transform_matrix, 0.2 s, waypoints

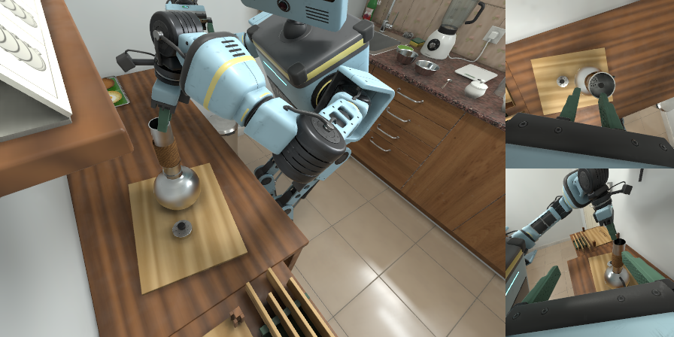R 414 -56 436, 11 94 -32, 99 -9 7, 110. L 543 167 347, 29 -13 -95, -38 -93 1, 33. Base. Camera 548 673 713, -29 -60 -75, -92 39 5
right matrix: -0.035 0.993 0.109 0.414 0.328 -0.092 0.940 -0.056 0.944 0.068 -0.323 0.436; gripper: 0.110
left matrix: 0.881 -0.376 0.288 0.543 -0.354 -0.926 -0.128 0.167 0.315 0.011 -0.949 0.347; gripper: 0.033
base: 0.000 0.000 0.000

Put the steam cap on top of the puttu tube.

right matrix: -0.035 0.993 0.109 0.414 0.329 -0.092 0.940 -0.055 0.944 0.069 -0.323 0.437
left matrix: 0.884 -0.360 0.298 0.539 -0.338 -0.933 -0.125 0.202 0.323 0.009 -0.946 0.325; gripper: 0.039
